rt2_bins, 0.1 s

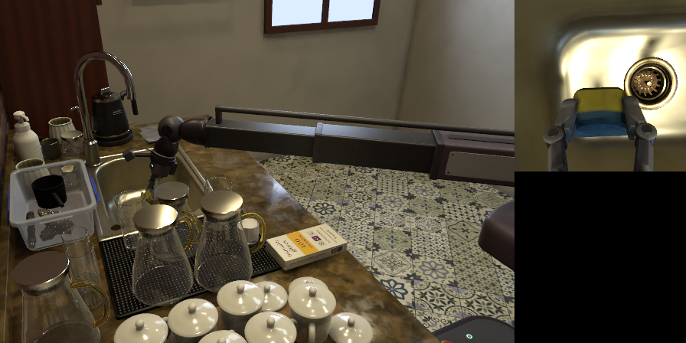R 642 871 822, 0 38 -93, 100 0 0, 37. Camera -418 1051 1454, 79 -38 -48, -42 -91 1

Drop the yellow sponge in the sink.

0 128 128 119 128 128 128 124
